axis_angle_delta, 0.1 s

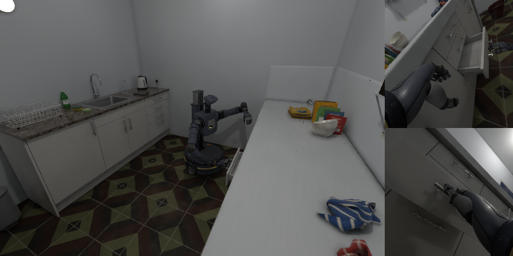R 547 -200 406, 86 30 -41, 39 14 91, 0, tips 65 96 80, 23 82 105, 5 84 111, -14 80 106, -24 37 55. L 451 216 752, 14 -10 -98, -81 56 -18, 60, tips 15 -9 124, 21 -84 125, 4 -85 125, -12 -85 122, -28 -87 110. Base. Camera 1354 -1516 1525, -66 63 -41, 70 72 -1

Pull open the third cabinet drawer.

right position: -2.5 -0.9 -0.1; rotation: 0.58 -0.82 -0.01 0.4; thumb: 0.0 0.0 0.0; index: 0.0 -0.1 0.0; middle: 0.0 0.1 0.1; ring: 0.0 -0.2 0.0; little: 0.0 0.0 0.0
left position: 0.0 0.0 0.0; gripper: 6.0; thumb: 0.0 0.0 0.0; index: 0.0 0.0 0.0; middle: 0.0 0.0 0.0; ring: 0.0 0.0 0.0; little: 0.0 0.0 0.0
base: 0.0 0.0 0.0
